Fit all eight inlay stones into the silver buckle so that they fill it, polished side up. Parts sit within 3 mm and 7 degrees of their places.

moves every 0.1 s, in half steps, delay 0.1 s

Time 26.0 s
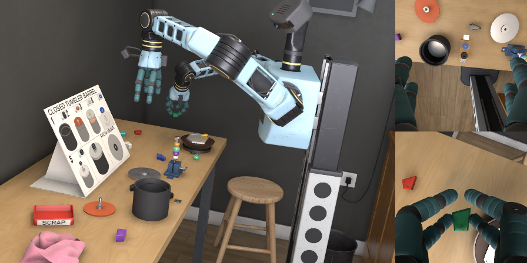C517 R496646793491585552599502513007t519488629i519512629m481517631r481482631e565586804 L474595641500600500512500599112t519566631i519434631m481434631r481566631e528552588

R601552445500570497500
R575552463499552496500
R550548478499536496500
R529534487
hold
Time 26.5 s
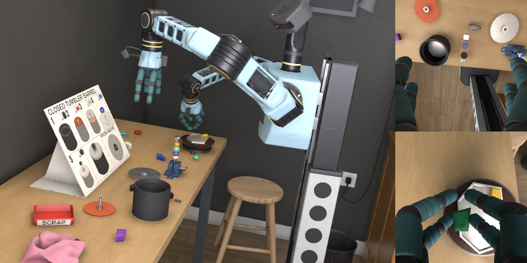C517 R514656783515585551596501471007t519488629i519512629m481517631r481482631e562589803 L474595641500600500512500599112t519566631i519434631m481434631r481566631e528553588

hold
hold
hold
hold
R501504501500502500500
R501508501
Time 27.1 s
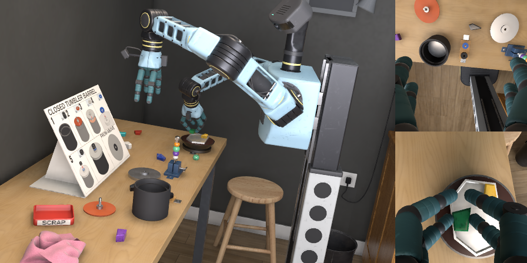C517 R516658782518585550594500467007t519488629i519512629m481517631r481482631e562590803 L474595641500600500512500599112t519566631i519434631m481434631r481566631e528553588

R501516501
R503520500
R503520500
R501518499
R501514499
